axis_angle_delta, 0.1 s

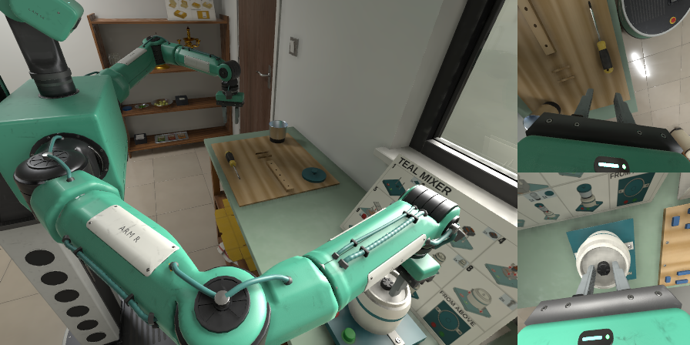R 665 -528 141, 0 0 -100, -1 -100 0, 32. L 547 302 190, 0 1 -100, -88 48 0, 40. Base. Camera 275 -729 647, 30 76 -57, 94 -35 3

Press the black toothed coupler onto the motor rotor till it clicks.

right position: 0.0 0.0 0.1; gripper: 3.7
left position: 0.0 0.0 0.0; rotation: 0.01 1.00 -0.02 0.1
base: 0.0 0.0 0.0
